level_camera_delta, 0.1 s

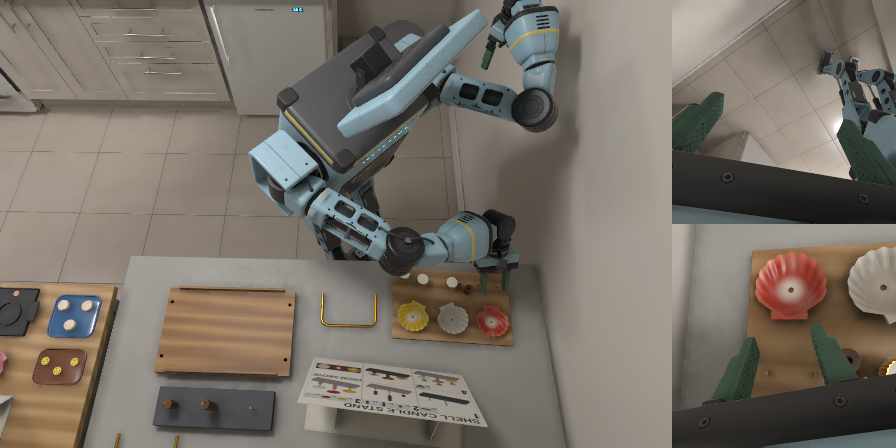R 432 1299 446, 9 80 -60, -99 0 -15, 50. L 455 1004 1062, -1 100 1, -73 0 -68, 110. Base. Camera 1378, -2 89 45, 100 2 0

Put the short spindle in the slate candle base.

R494500500500485500500 L500500500 B500500500
